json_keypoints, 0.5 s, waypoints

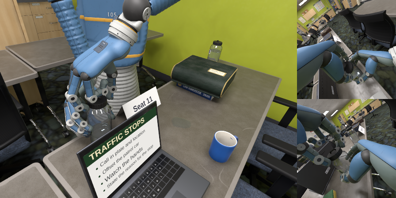R 827 -7 97, 64 64 -43, 70 -71 0, 78, tips 26 23 198, 36 127 200, 7 126 200, -22 125 194. L 828 -5 202, -1 0 -100, -57 82 1, 72, tips 27 -26 198, 42 -123 200, 11 -124 200, -18 -65 107. Camera 1341 105 559, -82 11 -57, 9 99 7
{"right": {"points": [749.8, -82.9, 148.3, 792.6, 28.1, 96.9, 861.6, -41.5, 97.4], "thumb": [25.9, 22.8, 198.0], "index": [36.4, 126.9, 199.8], "middle": [7.1, 126.4, 199.9], "ring": [-21.5, 124.6, 193.5]}, "left": {"points": [829.1, -5.2, 322.1, 801.8, 32.7, 202.4, 854.5, -42.8, 201.8], "thumb": [26.7, -25.7, 198.1], "index": [41.5, -123.5, 199.6], "middle": [11.4, -123.9, 199.5], "ring": [-18.3, -64.6, 106.6]}}

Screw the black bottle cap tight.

{"right": {"points": [749.9, -82.7, 148.6, 798.0, 23.1, 97.4, 856.4, -35.9, 97.7], "thumb": [27.9, 53.8, 193.0], "index": [35.9, 108.9, 197.7], "middle": [7.1, 116.2, 197.4], "ring": [-21.8, 120.9, 192.8]}, "left": {"points": [827.6, -6.2, 322.4, 786.4, 13.2, 202.2, 869.4, -26.7, 202.6], "thumb": [26.7, -25.8, 198.1], "index": [41.5, -123.6, 199.6], "ring": [-18.3, -64.5, 106.7]}}
